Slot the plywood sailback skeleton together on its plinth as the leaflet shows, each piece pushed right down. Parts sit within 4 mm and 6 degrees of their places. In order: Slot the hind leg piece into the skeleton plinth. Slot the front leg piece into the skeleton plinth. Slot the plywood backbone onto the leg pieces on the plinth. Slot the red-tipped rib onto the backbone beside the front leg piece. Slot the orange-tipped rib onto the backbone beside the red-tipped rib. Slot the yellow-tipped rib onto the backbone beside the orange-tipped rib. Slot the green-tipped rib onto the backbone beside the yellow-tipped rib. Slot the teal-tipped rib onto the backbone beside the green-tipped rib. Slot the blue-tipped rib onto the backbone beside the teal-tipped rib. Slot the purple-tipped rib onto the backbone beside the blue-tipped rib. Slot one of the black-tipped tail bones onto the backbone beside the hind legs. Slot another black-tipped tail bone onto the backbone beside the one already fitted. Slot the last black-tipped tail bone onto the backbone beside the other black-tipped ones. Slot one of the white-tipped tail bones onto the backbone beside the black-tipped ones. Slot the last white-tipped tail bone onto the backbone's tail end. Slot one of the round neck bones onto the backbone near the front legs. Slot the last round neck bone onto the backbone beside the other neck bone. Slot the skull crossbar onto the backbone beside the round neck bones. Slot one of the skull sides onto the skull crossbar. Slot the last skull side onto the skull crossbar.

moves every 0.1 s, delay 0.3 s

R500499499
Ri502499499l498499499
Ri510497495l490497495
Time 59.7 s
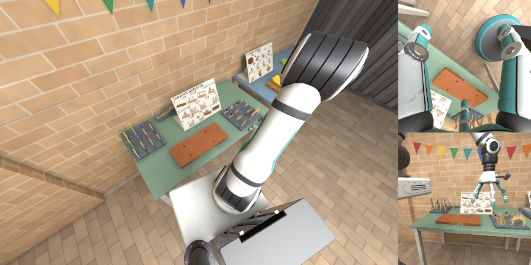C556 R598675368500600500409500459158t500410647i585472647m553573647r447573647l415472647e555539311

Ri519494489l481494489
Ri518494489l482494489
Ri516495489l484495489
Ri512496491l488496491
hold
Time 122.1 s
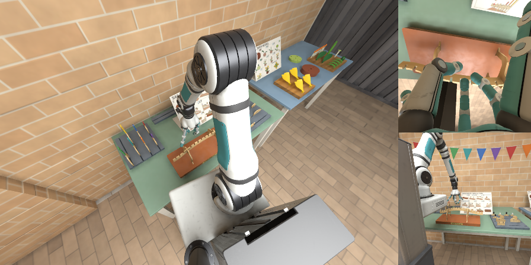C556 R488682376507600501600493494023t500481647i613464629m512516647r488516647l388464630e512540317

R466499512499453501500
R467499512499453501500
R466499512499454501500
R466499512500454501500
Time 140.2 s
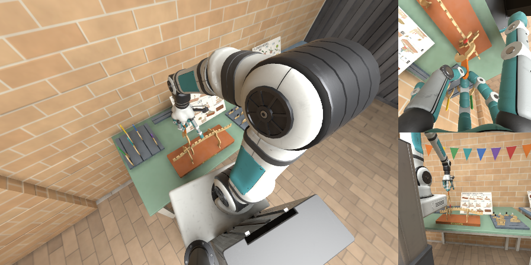C556 R488645358498600500419498442004t500492646i600467640m507509646r494509647l410471645e529529281

R503537501
R501531500
R501520500
R502510499
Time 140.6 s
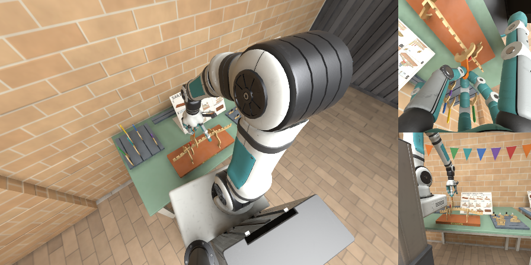C556 R494660359499600499419499442004t500492646i600467640m507509646r494509647l410471645e526530290

R502503499
hold
hold
hold
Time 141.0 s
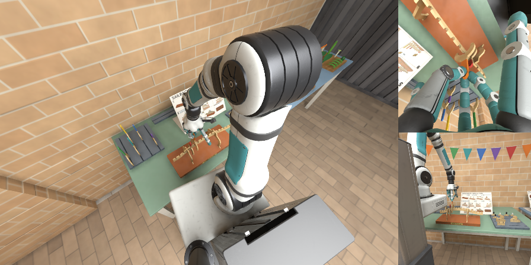C556 R494666359499600500419499442004t500492646i600467640m507509646r494509647l410471645e524531295

R500500500500500501500
hold
R501501500
R501502500r509488491
R501503499
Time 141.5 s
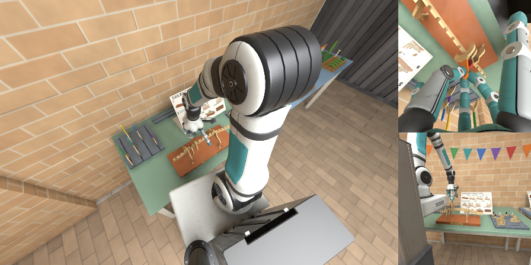C556 R493667359499600500419499442004t500492646i600467640m507509646r494509647l410471645e524531295

R501504499
R501505499
R501505500
R501505500
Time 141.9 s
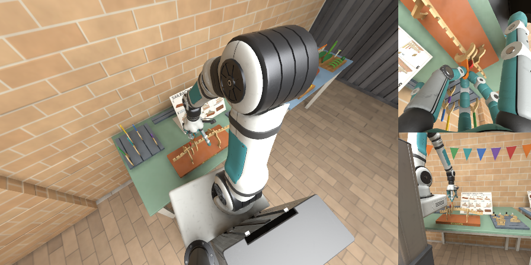C556 R493668359499600500419499442004t500492646i600467640m507509646r494509647l410471645e523531296

R501505500
R501505499
R501505499
R501505500
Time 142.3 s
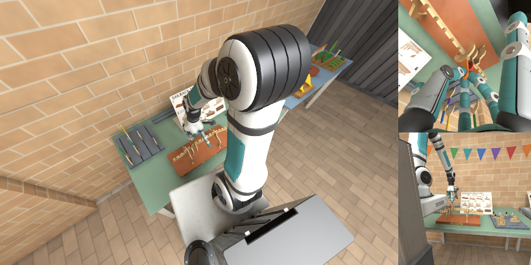C556 R493670359499600500419499442004t500492646i600467640m507509646r494509647l410471645e522532298

R501505500
R501505500
R501505499
R501505499
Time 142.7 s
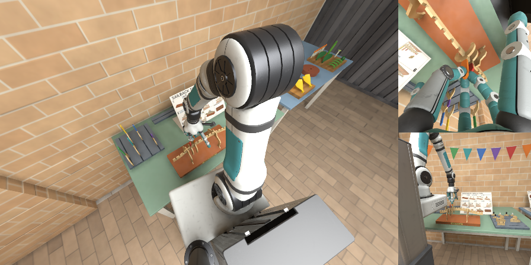C556 R493673359499600500419499442004t500492646i600467640m507509646r494509647l410471645e521532300

R501504500
R501502500
hold
hold
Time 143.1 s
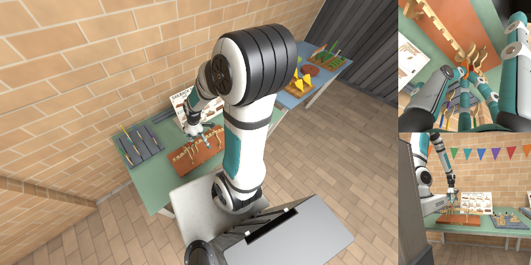C556 R493676359499600500419499442004t500492646i600467640m507509646r494509647l410471645e520533302

Rt500509495m494493495r506491494
Rt500503499m498498499r502497499
Rt500499500m500501500r500501500
Rr500501500
Rt500500499m501501499r500501499
Rt500499499r499501499
Rt500497499m502502499r498502499
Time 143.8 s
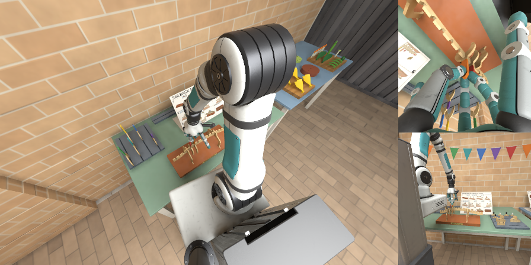C556 R493676360499600500419499442007t500490647i600467640m507510647r493510647l410471645e520533302

Rt500491500i505499496m504505500r496505500l491497495
Rt500491500i507498495l487496492
Ri510497492l485495490
Rt500498500i508497493l487496491
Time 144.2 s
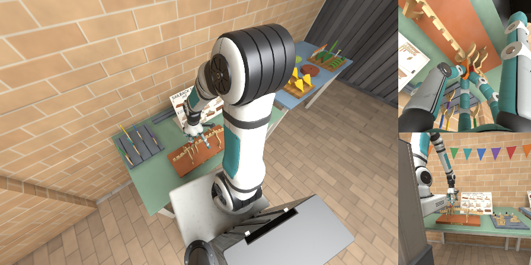C556 R493676359499600500419499442013t500486646i601467639m509512646r492512646l408470644e520533302

Ri506498495l491497493
Ri503499497l493498494
Ri503499497
hold
